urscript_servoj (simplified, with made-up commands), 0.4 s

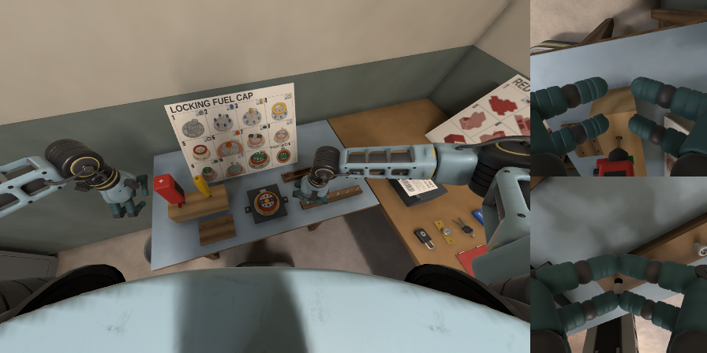R joints 77 45 -111 112 -112 66 -2, 381 -156 29, 0 0 -100, -24 -97 0, 0, tips 19 -7 108, 19 7 108, -19 7 109, -19 -8 109. L joints 97 96 -117 126 -103 74 37, 332 382 115, 0 0 -100, 100 9 0, 16, tips 19 16 109, 19 -16 109, -19 -16 109, -19 16 109. Torso joints 752. Base. Head 0 60. Camera 120 1 635, 50 0 -87, 0 -100 0
right: servoj([1.3481, 0.7849, -1.9443, 1.9550, -1.9482, 1.1526, -0.0430])
right: rq_move(255)
right: set_thumb([0.019, -0.007, 0.108])
right: set_index([0.019, 0.007, 0.108])
right: set_middle([-0.019, 0.007, 0.109])
right: set_ring([-0.019, -0.008, 0.109])
left: servoj([1.6845, 1.6746, -2.0431, 2.1970, -1.7977, 1.2867, 0.6437])
left: rq_move(219)
left: set_thumb([0.019, 0.016, 0.109])
left: set_index([0.019, -0.016, 0.109])
left: set_middle([-0.019, -0.016, 0.109])
left: set_ring([-0.019, 0.016, 0.109])
set_torso([0.752])
set_base([0.000, 0.000, 0.0000])
set_head([-0.0007, 1.0462])

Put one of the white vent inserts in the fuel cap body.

right: servoj([1.3852, 0.5545, -1.8785, 1.9362, -1.8797, 1.2580, -0.0636])
right: set_thumb([0.019, -0.006, 0.107])
right: set_index([0.019, 0.006, 0.107])
right: set_middle([-0.019, 0.006, 0.108])
right: set_ring([-0.019, -0.006, 0.108])
left: servoj([1.6842, 1.6742, -2.0434, 2.1961, -1.7976, 1.2861, 0.6432])
left: set_ring([-0.019, 0.017, 0.109])
set_base([0.000, 0.000, -0.0003])
